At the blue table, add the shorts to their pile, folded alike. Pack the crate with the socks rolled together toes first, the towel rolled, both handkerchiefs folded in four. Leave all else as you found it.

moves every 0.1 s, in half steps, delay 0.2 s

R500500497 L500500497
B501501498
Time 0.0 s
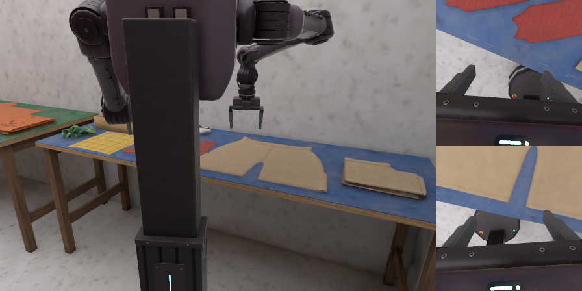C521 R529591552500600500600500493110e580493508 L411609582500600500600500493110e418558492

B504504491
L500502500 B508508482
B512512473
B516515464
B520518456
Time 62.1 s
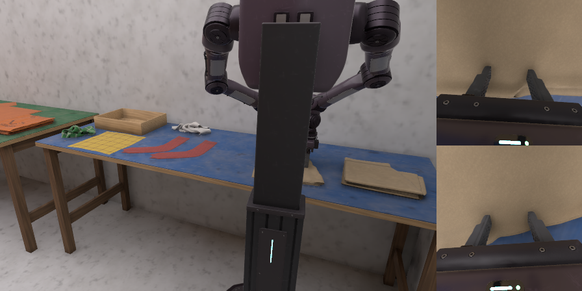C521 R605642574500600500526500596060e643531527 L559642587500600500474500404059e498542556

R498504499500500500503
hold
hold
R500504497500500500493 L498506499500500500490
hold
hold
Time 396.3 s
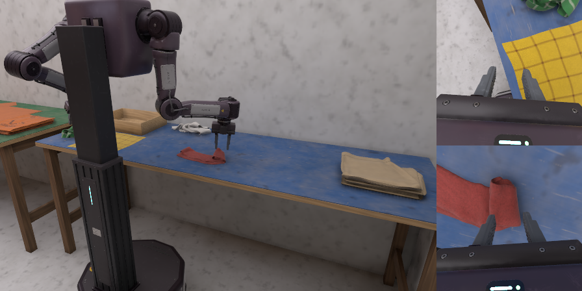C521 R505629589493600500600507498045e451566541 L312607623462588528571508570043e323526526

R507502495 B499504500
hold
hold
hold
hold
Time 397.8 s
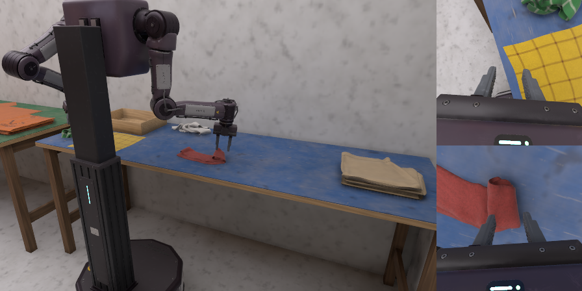C521 R506632589485599500599515498045e446566545 L310607623462588528571508570043e321526527

R503530500501498521500
R501524498
R500522497500500503500
R498518499
R500512500
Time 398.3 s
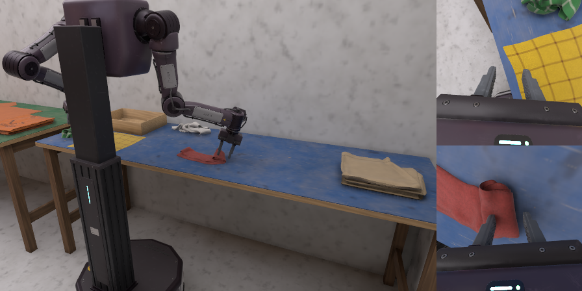C521 R506640589470595500595530500045e454565550 L310607623462588528571508570043e321526527

hold
R498504499
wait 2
R497504497501500506495
R491504498500500513500
R488504498499500514500
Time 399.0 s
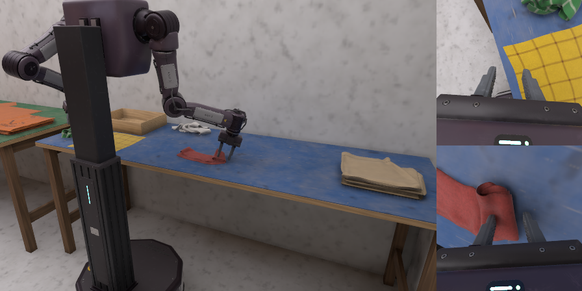C521 R506641589470595500595530500045e455565550 L310607623462588528571508570043e321526527

R486506499499500514500
R484506497500500516500e500496518
R486506499500500516495e502496517
R486508499500500516500
R488506498500500516495
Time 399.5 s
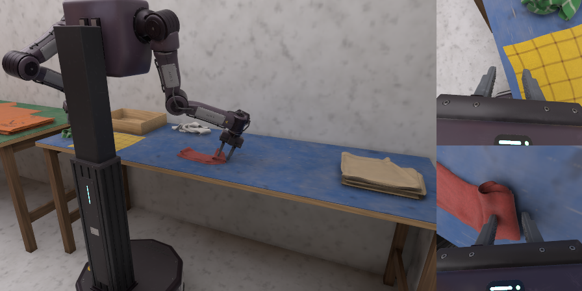C521 R505640589459591500591541499035e457563556 L310607623462588528571508570043e321526527

R487508500500500516500
R490506500500500516495
R487506500500500516500
R488504498499500514495
R487504500500500513500
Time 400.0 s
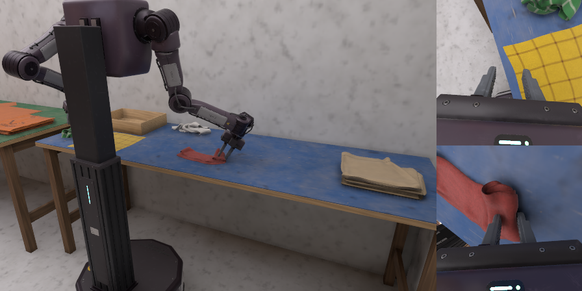C521 R504640589448585501585552500026e462562559 L310607623462588528571508570043e321526527

R493502499501500508495
R493502499
R498500499500500500495
hold
R500502500500500500496
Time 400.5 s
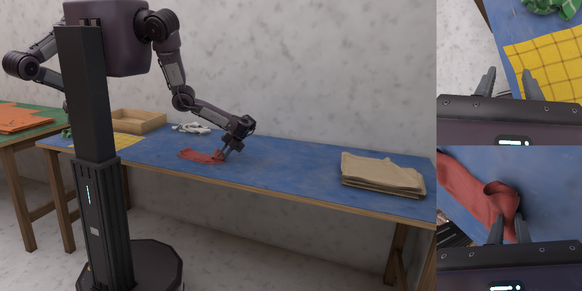C521 R502640589441581500581559500013e463561560 L310607623462588528571508570043e321526527

hold
R500502500500500500497
hold
hold
R500500497499500492500
R500496497497502485500e457510493
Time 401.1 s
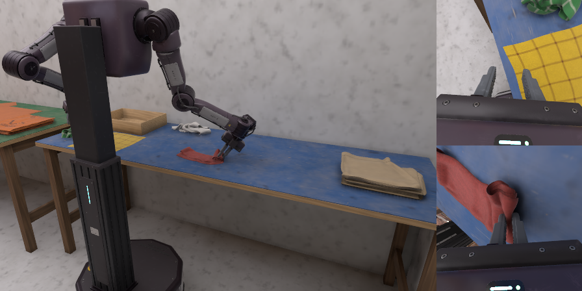C521 R502640589441581500581559500009e464561560 L310607623462588528571508570043e321526527

R495490496496504476500
R495486496497504469500
R497484495497504466500
R498486496497502466500
R497488497495504468500e455510432
